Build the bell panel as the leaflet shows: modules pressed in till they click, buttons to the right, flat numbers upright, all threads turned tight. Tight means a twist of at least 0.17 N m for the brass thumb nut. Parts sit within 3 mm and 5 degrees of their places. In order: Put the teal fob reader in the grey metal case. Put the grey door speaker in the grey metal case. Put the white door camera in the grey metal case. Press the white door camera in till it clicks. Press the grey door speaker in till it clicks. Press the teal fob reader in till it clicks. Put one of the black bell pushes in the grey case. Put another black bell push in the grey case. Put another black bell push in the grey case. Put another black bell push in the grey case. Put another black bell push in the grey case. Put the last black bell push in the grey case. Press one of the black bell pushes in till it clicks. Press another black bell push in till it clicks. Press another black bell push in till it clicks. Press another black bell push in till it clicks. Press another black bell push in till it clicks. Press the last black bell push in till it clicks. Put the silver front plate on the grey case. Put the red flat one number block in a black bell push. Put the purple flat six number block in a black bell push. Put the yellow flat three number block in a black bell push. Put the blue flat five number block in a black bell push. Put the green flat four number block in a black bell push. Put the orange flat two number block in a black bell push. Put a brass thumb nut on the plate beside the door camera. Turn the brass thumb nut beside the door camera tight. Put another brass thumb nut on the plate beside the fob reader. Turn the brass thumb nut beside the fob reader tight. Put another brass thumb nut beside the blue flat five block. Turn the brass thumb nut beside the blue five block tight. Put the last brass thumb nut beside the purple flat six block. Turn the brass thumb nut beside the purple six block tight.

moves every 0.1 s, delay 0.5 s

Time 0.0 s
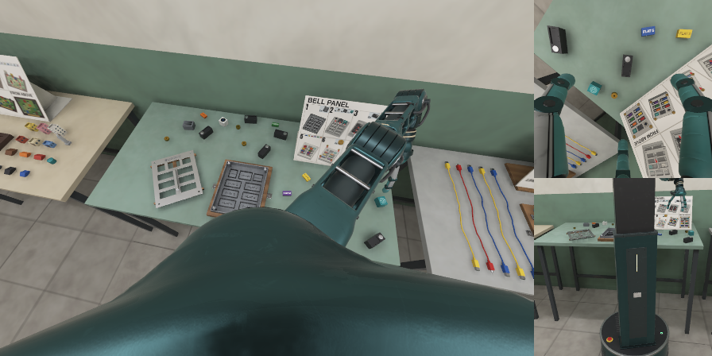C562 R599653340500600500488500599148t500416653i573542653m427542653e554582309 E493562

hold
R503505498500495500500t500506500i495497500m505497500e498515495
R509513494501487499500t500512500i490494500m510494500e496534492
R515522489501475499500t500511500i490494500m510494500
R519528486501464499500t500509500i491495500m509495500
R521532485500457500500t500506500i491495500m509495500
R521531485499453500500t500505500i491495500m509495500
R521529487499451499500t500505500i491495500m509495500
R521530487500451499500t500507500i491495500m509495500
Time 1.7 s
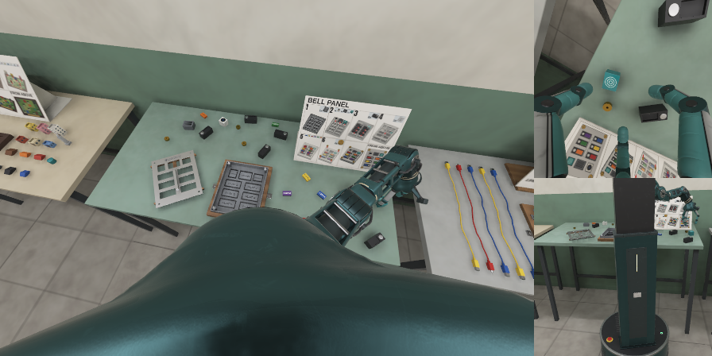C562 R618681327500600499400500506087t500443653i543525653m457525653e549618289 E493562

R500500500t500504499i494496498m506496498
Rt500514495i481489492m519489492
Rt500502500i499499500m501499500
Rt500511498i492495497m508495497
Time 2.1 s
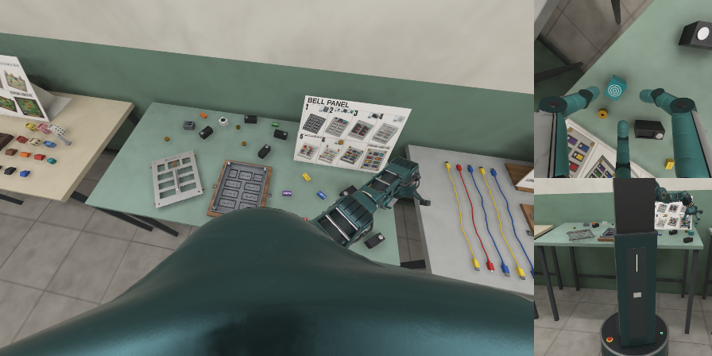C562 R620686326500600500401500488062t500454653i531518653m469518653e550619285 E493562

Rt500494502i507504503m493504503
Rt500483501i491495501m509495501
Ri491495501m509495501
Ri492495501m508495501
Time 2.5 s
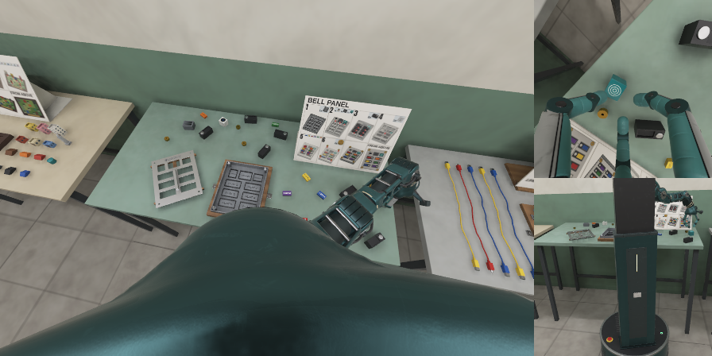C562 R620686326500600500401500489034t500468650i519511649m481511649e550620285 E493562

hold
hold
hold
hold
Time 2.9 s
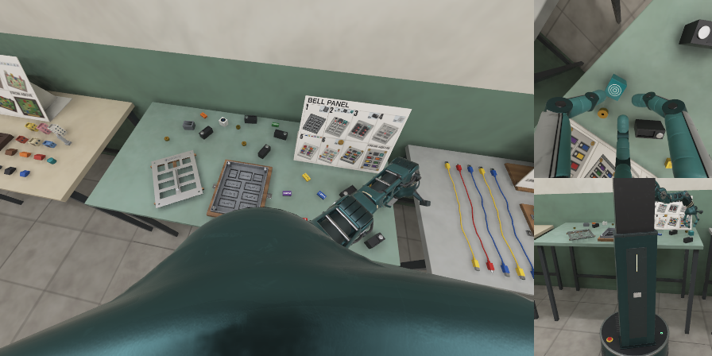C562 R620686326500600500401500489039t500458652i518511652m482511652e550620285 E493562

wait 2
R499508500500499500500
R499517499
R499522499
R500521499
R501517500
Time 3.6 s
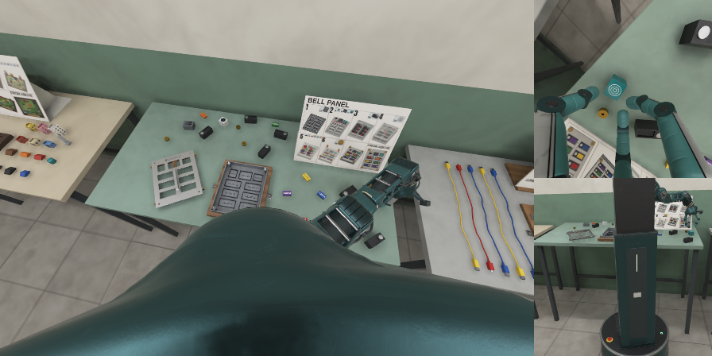C562 R620686326500600500401500489035t500452652i513507652m487507652e550619285 E493562

R502512500
R502506500
hold
hold
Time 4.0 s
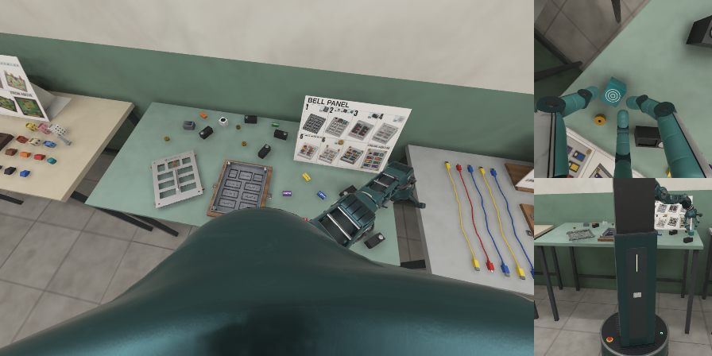C562 R620693326500600500401500488035t500452652i513507652m487507652e551618286 E493562

hold
hold
Rt500511500
hold
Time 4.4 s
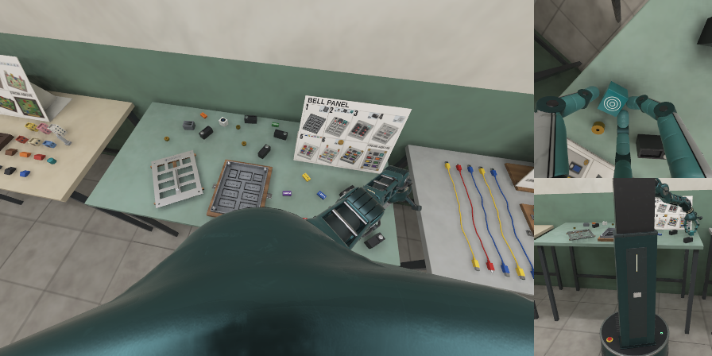C562 R620697326500600500401500488035t500452652i513507652m487507652e554614288 E493562

hold
Rt500504500
Rt500506500i499499500m501499500
Rt500508499
Rt500509499
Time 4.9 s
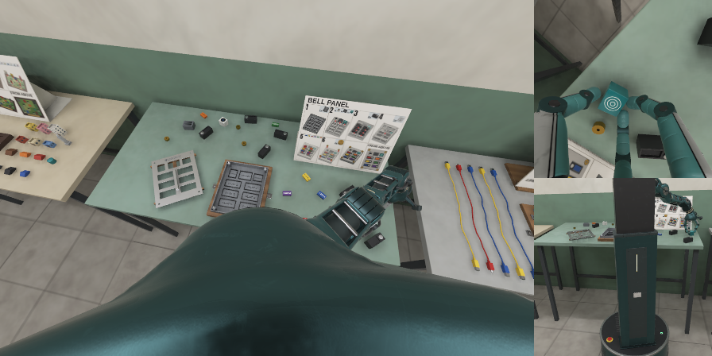C562 R620697326500600500401500488031t500458652i513507652m487507652e554613288 E493562

Rt500509498i497498500m503499500
Rt500510497m503498500
Ri496498499m504498499
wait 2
R500490500499500501500
R500478501
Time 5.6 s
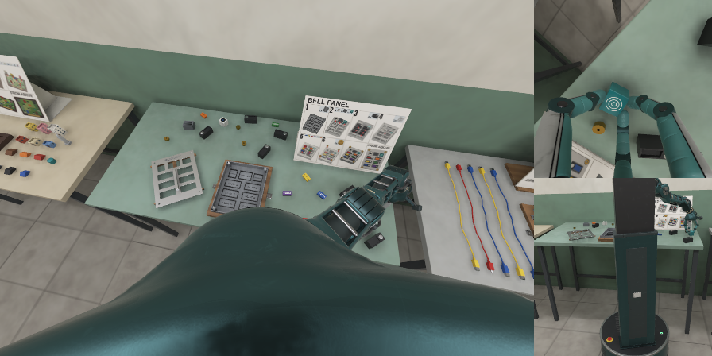C562 R620697326500600500401500488028t500463653i513507653m487507653e554614288 E493562

R498465502500499500500
R493460501501497499500
R477464504501494500500
R459474508500490501500
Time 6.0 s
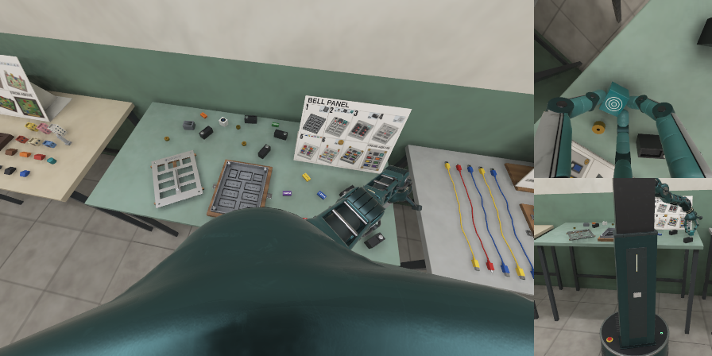C562 R620697326500600500401500488027t500463653i513507654m488507654e554614288 E493562

R444484512499486502500
R438491514499485502500
R436497514499484502500
R436499514499483501500
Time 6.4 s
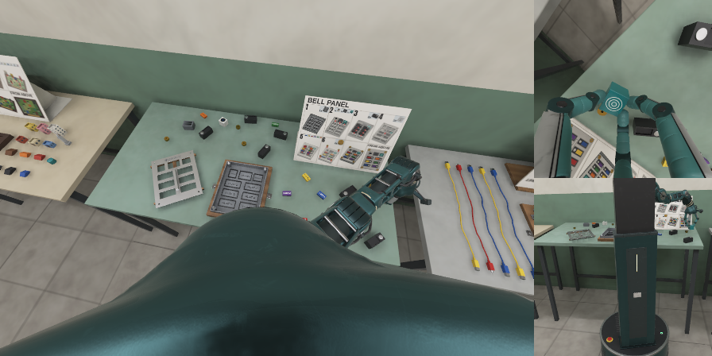C562 R619683326501600501401501485027t500463653i513507654m488507654e549621284 E493562

R436500513499482501500
R436500513500482500500
R435501513500482500500
R435501514500482500500
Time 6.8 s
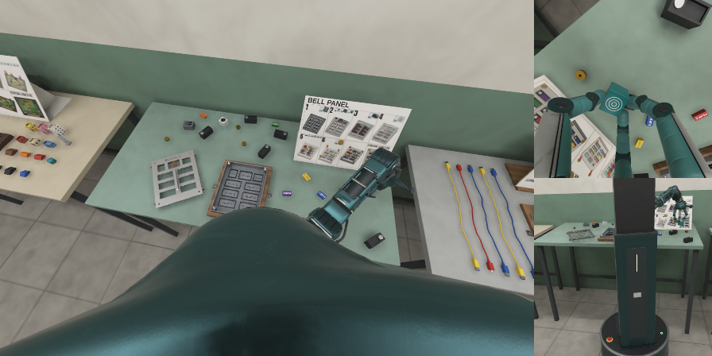C562 R596676331499600500406499467027t500463653i513507654m488507654e535632281 E493562

R435501514500481500500
R436500513500481500500
R437500513500481500500
R437500513500482501500
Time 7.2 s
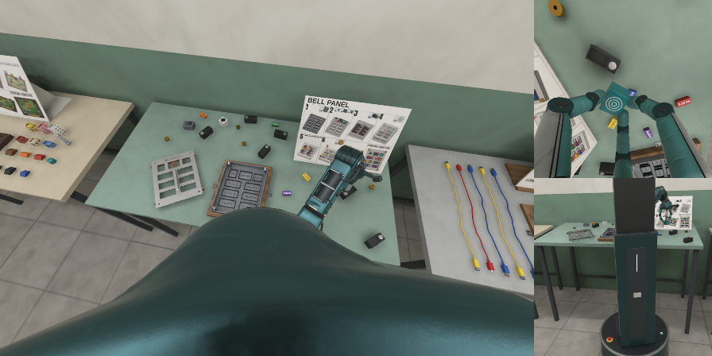C562 R570676337500600499417500444027t500463653i513507654m488507654e521640277 E493562

R436501513499482501500
R436500513499482501500
R436501514500482501500
R437503514501483501500
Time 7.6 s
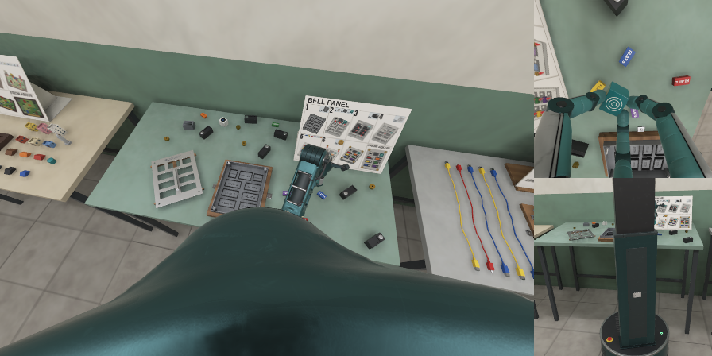C562 R543676342501600499435500424027t500463653i513507654m488507654e510644273 E493562

R442506512501485502500
R448508510501488503500
R463511508501491502500
R478514505501494501500
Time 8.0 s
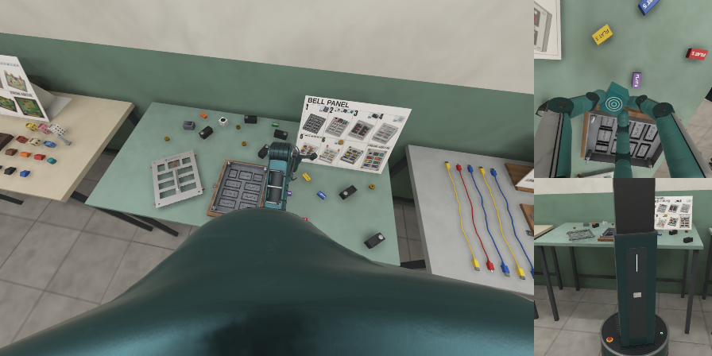C562 R516676347502600498457499410027t500463653i513507654m488507654e502644272 E493562

R491511502500497500500
hold
hold
hold
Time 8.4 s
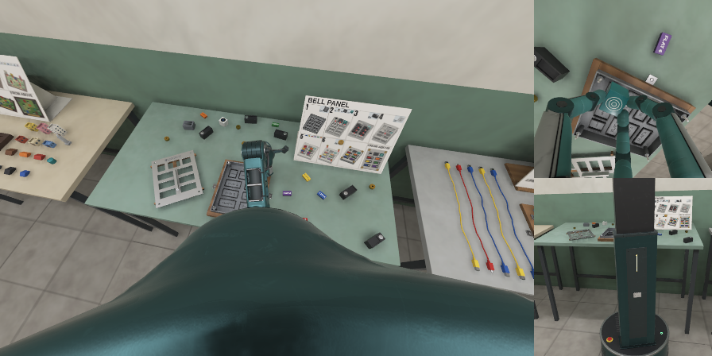C562 R493679352500600500476500403027t500463653i513507654m487507654e496644274 E493562

hold
hold
hold
R500509499499500501500
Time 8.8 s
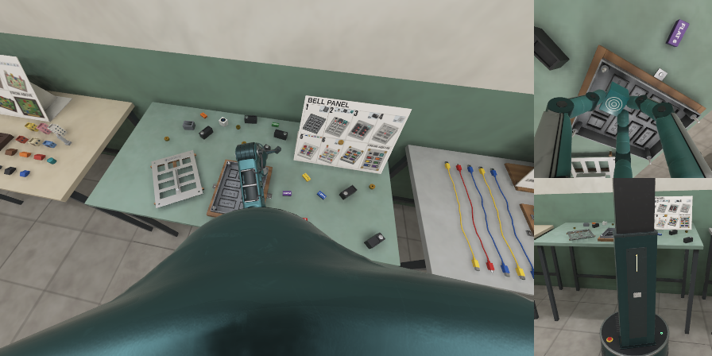C562 R489683353500600500480500402027t500463653i513507654m488507654e495644274 E493562

R499519499497500502500
R499522499
R500517501
R500513500
R500510500
hold
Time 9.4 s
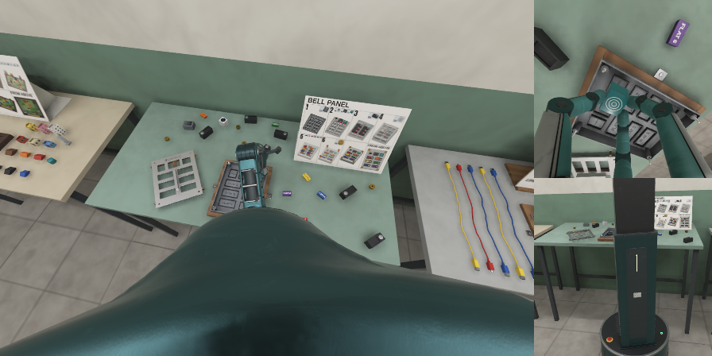C562 R489684353500600499480499402027t500463653i513507654m488507654e495644273 E493562

hold
hold
hold
R500500500
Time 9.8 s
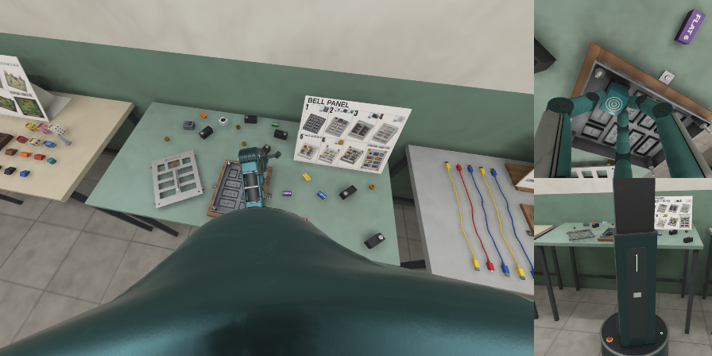C562 R489692353498600497480497402027t500463653i513507654m488507654e495644273 E493562

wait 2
Rt500484500i502501498m498501498
Rt500477498i505503498m495503498
Rt500477498i508504499m492504499
Rt500495499i502501500m498501500
Rt500509501i498499501m502499501
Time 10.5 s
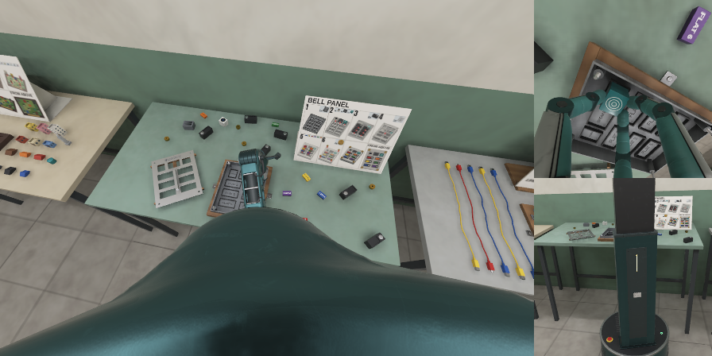C562 R489693353498600497480497402027t500463653i513507654m487507654e495644273 E493562

Rt500517502
Rt500513501
Ri498499500
Rm501499500
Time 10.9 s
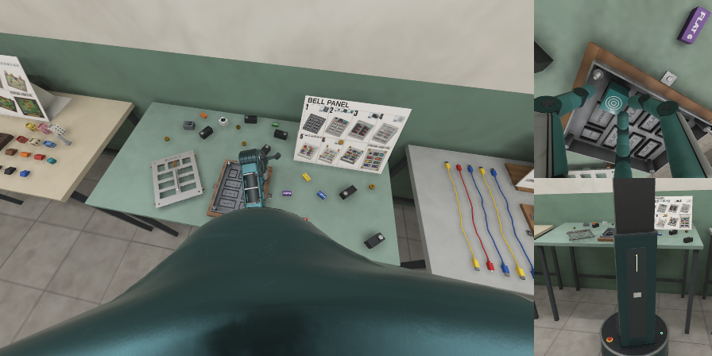C562 R489693353498600497480497402047t500442651i516509652m484509652e495644273 E493562

hold
hold
R500498500
R500496499
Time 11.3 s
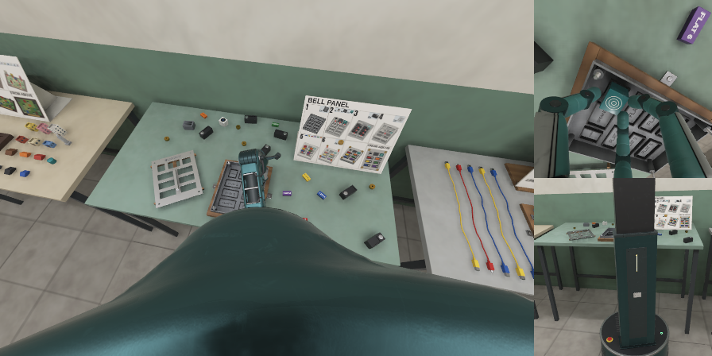C562 R489693353498600497480497402035t500457653i515509653m485509653e495644273 E493562

R500490499
R501484501
R506479512501502500500
R513479524501504499500
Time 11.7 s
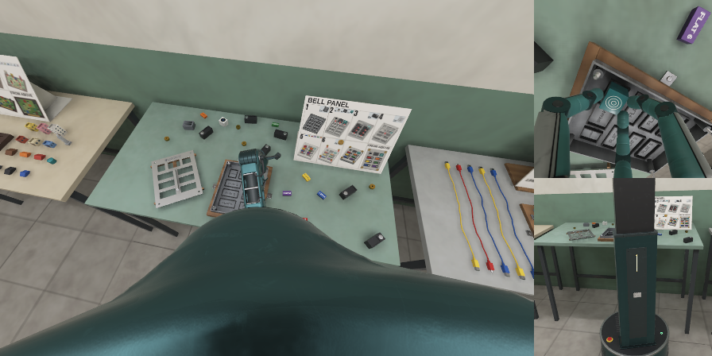C562 R489693353498600497480497402033t500458653i514508653m486508653e495644273 E493562

R519487537501506499500
R522497542501506499500
R519502536501505499500
R513502525
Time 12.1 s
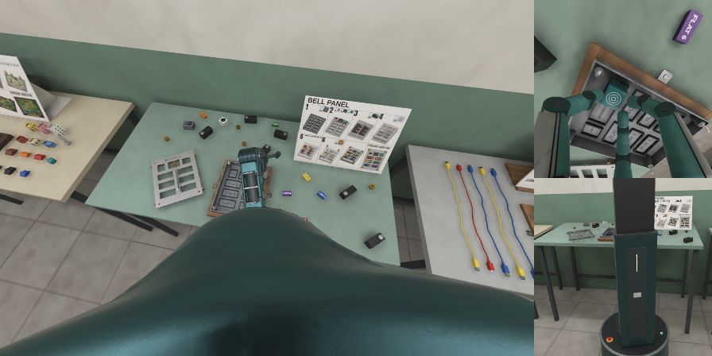C562 R489689353498600497480497402033t500458653i514508653m486508653e495644273 E493562

R507500512
hold
R500500499501500500500
hold
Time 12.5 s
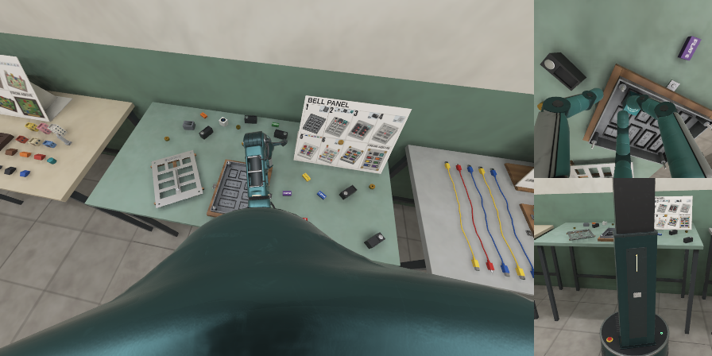C562 R496684366499600499473499404033t500458653i514508653m486508653e496639285 E493562

hold
B499500504
B497500512
B494500522
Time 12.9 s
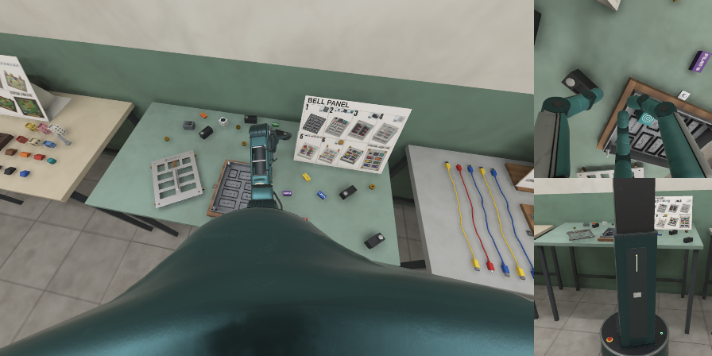C562 R500684373500600499471499404032t500458653i514508653m486508653e497636291 E493562

R499499499 B491500530
B489500538
R499499499 B487499547
R499500500 B485499555
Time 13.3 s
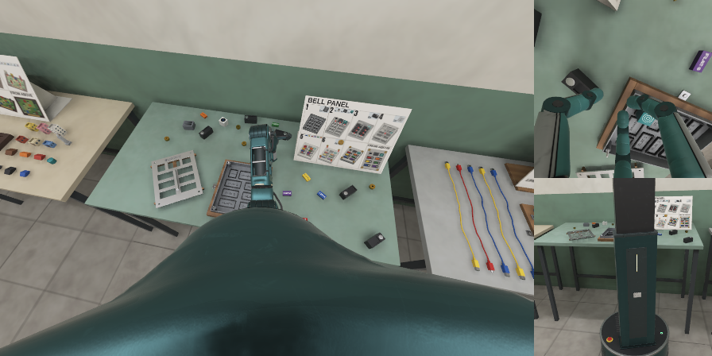C562 R500684373500600500471500404032t500458653i514508653m486508653e497636291 E493562

B482499560
B481499565
R499499499 B479499572
B478498578
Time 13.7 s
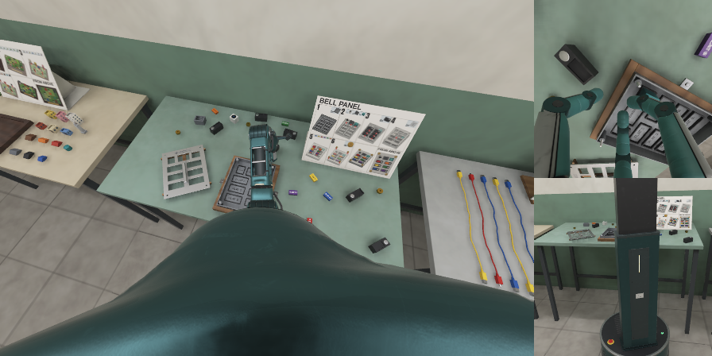C562 R500684373500600500471500404032t500458653i514508653m486508653e497636291 E493562

B477498581
B477498582
B476498584
B475498586
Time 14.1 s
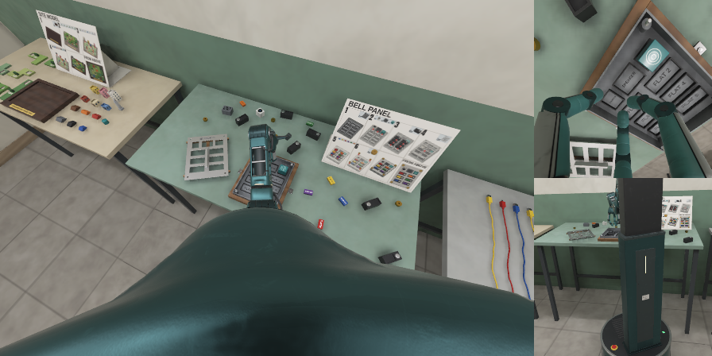C562 R499684373500600500471500404032t500458653i514508653m486508653e497636291 E493562

B475498586
B475498586
B476498585
B477498582
